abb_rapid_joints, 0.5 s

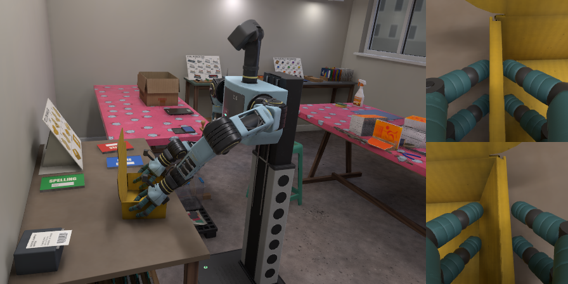R joints -5 -2 -32 108 -37 -71 135, 486 -96 47, 71 -17 -69, -24 -97 0, 24, tips 18 -19 131, 19 20 131, -19 21 131, -19 -23 131. L joints 91 32 -137 107 5 -49 -152, 534 120 40, 74 -17 -66, -23 -97 0, 5, tips 19 11 131, 19 -11 131, -19 -9 130, -19 12 131. Torso joints 692. Base. Camera 703 1252 729, -36 -87 -34, -93 36 6
T_ROB_R: MoveAbsJ [-4.8,-2.1,-31.6,108.2,-36.6,-70.9,135.1], vmax, fine, tool0;
T_ROB_R: g_MoveTo 23.6;
T_ROB_R: Set_thumb [18.2,-19.5,131.1];
T_ROB_R: Set_index [18.6,20.3,131.5];
T_ROB_R: Set_middle [-18.6,20.8,131.1];
T_ROB_R: Set_ring [-18.6,-23.0,131.4];
T_ROB_L: MoveAbsJ [90.6,31.7,-137.0,106.6,4.8,-48.7,-152.0], vmax, fine, tool0;
T_ROB_L: g_MoveTo 5.4;
T_ROB_L: Set_thumb [19.0,10.6,130.6];
T_ROB_L: Set_index [18.6,-11.1,130.6];
T_ROB_L: Set_middle [-18.6,-9.4,130.4];
T_ROB_L: Set_ring [-18.6,12.1,130.8];
Set_torso [692.3];
Set_base [0.0,0.0,0.0];

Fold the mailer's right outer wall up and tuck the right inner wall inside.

T_ROB_R: MoveAbsJ [-4.7,-2.0,-31.5,108.1,-36.4,-70.8,135.0], vmax, fine, tool0;
T_ROB_R: g_MoveTo 23.5;
T_ROB_R: Set_thumb [18.3,-19.6,131.1];
T_ROB_R: Set_index [18.6,19.8,131.4];
T_ROB_R: Set_middle [-18.6,20.4,131.0];
T_ROB_R: Set_ring [-18.6,-16.2,130.1];
T_ROB_L: MoveAbsJ [88.5,32.2,-136.7,105.6,0.5,-49.2,-150.2], vmax, fine, tool0;
T_ROB_L: g_MoveTo 0.0;
T_ROB_L: Set_thumb [19.0,6.9,128.9];
T_ROB_L: Set_index [18.6,-4.6,128.2];
T_ROB_L: Set_middle [-18.6,-2.7,127.6];
T_ROB_L: Set_ring [-18.6,4.6,127.9];
